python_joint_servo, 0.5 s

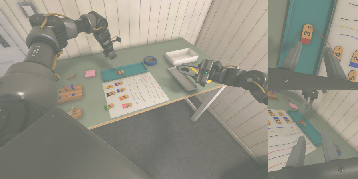R joints 74 13 -72 60 -34 37 11, 659 87 223, 0 99 -16, 72 12 69, 30. L joints 102 53 -112 63 -65 19 -113, 623 522 118, 24 -17 -96, -59 -81 0, 44. Torso joints 655. Camera 116 43 587, 56 36 -74, 54 -84 0
right.servo_j([1.298, 0.222, -1.256, 1.039, -0.599, 0.640, 0.200])
right.gripper.move(0.030)
left.servo_j([1.773, 0.928, -1.960, 1.096, -1.140, 0.337, -1.966])
left.gripper.move(0.044)
torso.move(0.655)

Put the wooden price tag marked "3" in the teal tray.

left.servo_j([1.771, 0.928, -1.961, 1.093, -1.139, 0.338, -1.969])
